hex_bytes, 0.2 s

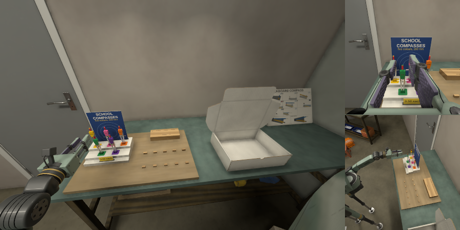R -389 348 367, -11 3 99, 99 1 11, 30. Base. Camera 569, 0 51 86, 100 0 0

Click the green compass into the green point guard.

8898027D2800800800C0F800800800
